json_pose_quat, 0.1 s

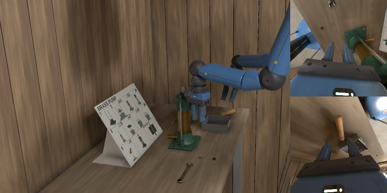R 459 -438 883, 21 31 -92, -82 57 0, 51. L 499 84 949, 1 -1 -100, 89 -46 1, 30. Base. Camera 126 1576 1497, 37 -89 -27, -93 -37 -6
{"right": {"position": [0.459, -0.438, 0.883], "rotation": [0.171, -0.456, 0.868, 0.091], "gripper": 0.051}, "left": {"position": [0.499, 0.084, 0.949], "rotation": [0.006, 0.855, 0.518, 0.001], "gripper": 0.030}, "base": [0.000, 0.000, 0.000]}

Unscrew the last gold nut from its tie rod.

{"left": {"position": [0.509, 0.060, 0.997], "rotation": [0.006, 0.921, 0.390, 0.000]}}
